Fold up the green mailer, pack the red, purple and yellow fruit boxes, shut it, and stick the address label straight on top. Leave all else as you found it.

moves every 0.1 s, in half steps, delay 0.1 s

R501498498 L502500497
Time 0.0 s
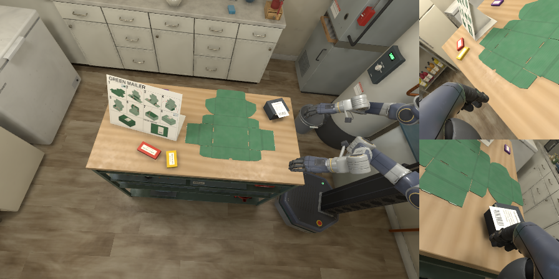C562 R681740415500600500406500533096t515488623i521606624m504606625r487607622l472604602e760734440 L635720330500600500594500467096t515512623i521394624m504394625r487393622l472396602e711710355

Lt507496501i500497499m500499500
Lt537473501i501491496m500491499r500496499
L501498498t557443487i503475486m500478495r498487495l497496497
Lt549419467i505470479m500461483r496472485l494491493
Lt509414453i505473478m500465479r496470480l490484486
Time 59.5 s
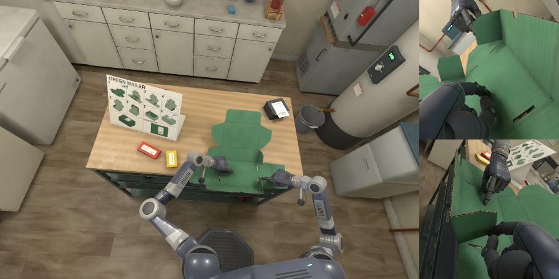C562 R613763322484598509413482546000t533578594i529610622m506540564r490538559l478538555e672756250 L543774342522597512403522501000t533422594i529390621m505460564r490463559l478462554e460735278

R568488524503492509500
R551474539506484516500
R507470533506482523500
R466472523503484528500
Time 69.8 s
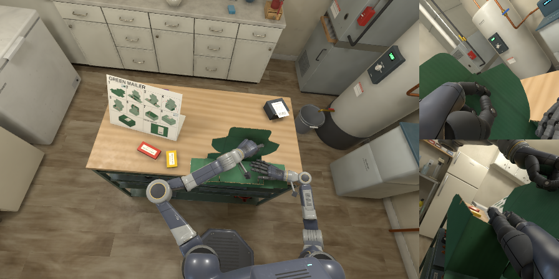C562 R595770332436577501427439531030t558603574i527643597m504654602r483645597l459626581e656767253 L577734356535589529432545443000t533422594i530390621m505460564r490463559l478462554e470705293

Rt502498502 L499506502
Rt500499502l499491510 L498494467i498501500
Rl499491510 L496486435i498501500
Rl499490511 L474488434499500502500e461478469
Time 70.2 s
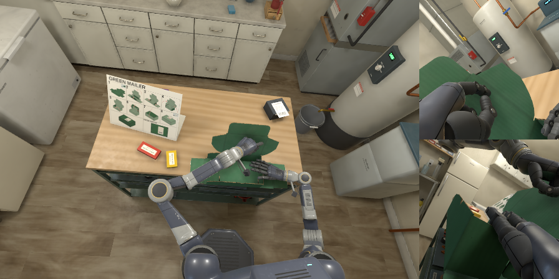C562 R595771332436577502427438530031t559602575i527643597m504654602r483645597l459625582e657768253 L577735356535589529432546443000t533422594i530389621m505460564r490463559l478462554e470706293

Rt500499501l498490510 L444496455498504503500
L416506478496506507500
Rt500499502l496492508 L401510489496508507500
L395512495494508506500i501500500e442538439
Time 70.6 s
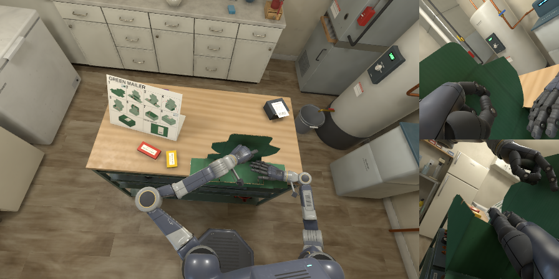C562 R595770331436577502427438530029t555604574i527643597m504654602r483645597l462622586e657768253 L566734346533590528430543444000t533422594i528390621m505460564r490463559l478462554e460704284

Rl495493507 L395512495494508506500e450542438
Rt502498501 L395510495496508507500e461542443
L395510495496508507500e469542446
Rl495492507 L396510498496508507500e476534450
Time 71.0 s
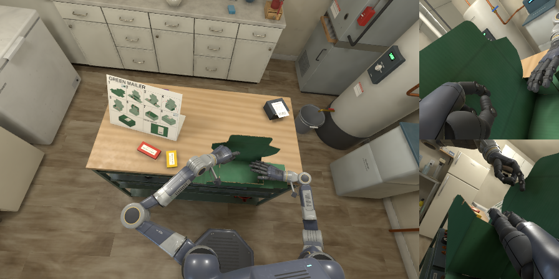C562 R595771331436577502427438530029t554604575i527643597m504654602r483645597l461623585e656768253 L542736344531592523425539447000t533422594i529390621m505460564r490463559l478462554e449713270

Rt502498502l494492507 L397512496494508508500e481526456
Rt504498501l494493506 L395514495493508507500e485522461
Rl494493506 L397512496494508506500e488512468
R497524501 L410528505494512508500e496512485
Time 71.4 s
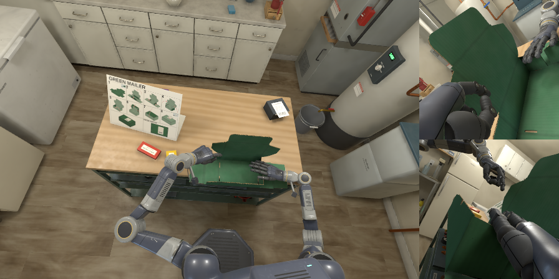C562 R595770331436577502427438530029t555604574i527643597m504654602r483645597l461622586e656768253 L519739342528594518420533450000t533422594i529390621m505460564r490463559l478462554e444720259

R493524503 L430552515495514511500e506516506
R491526503t501499502 L446572527494518513500e514516526
R491526503 L459586533494520513500e521518541
Rt501498502 L476564525496514509500
